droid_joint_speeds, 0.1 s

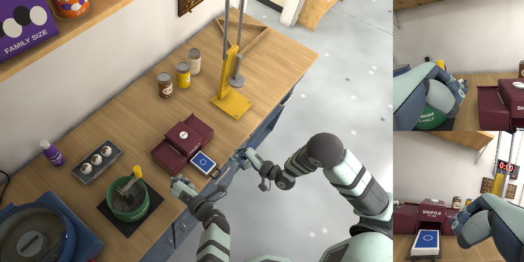R joints 129 -8 -8 129 -32 83 19, 542 -153 118, 71 43 -55, 70 -47 53, 0, tips 18 37 68, 15 39 104, 5 37 62, -9 33 56. L joints 121 20 49 108 29 54 23, 623 40 171, 60 -54 -60, -80 -47 -38, 0, tips 18 -37 67, 15 -39 104, 5 -37 62, -8 -34 56. Torso joints 745. Camera 366 328 1101, 30 -42 -85, -76 -64 5

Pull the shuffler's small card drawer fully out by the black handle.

[0.00, 0.01, 0.02, 0.00, 0.01, 0.00, -0.02, 1.00, 0.000, 0.000, 0.000, 0.000, 0.000, 0.000, 0.000, 0.000, 0.000, 0.000, 0.000, 0.000, 0.02, 0.03, -0.01, 0.03, -0.01, -0.01, -0.01, 1.00, 0.000, 0.000, 0.000, 0.000, 0.000, 0.000, 0.000, 0.000, 0.000, 0.000, 0.000, 0.000, 0.000]
